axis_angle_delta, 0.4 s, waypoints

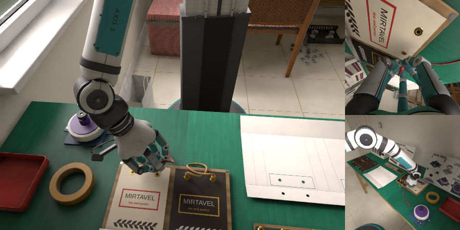R 612 -258 60, 15 43 -89, -80 59 14, 7, tips 0 -10 146, 11 -5 144, 7 9 146, -6 11 145, -11 -4 145. Base. Camera 929 -216 615, -66 1 -76, 5 100 -3

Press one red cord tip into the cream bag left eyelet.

position: 0.6 -0.4 -0.6; rotation: 0.95 -0.28 0.12 7.6; gripper: 2.6; thumb: 0.0 2.6 -1.9; index: -3.1 1.1 -2.7; middle: -2.2 -3.0 -3.2; ring: 1.9 -2.9 -2.9; little: 3.4 1.2 -3.0
base: 0.0 0.0 0.0
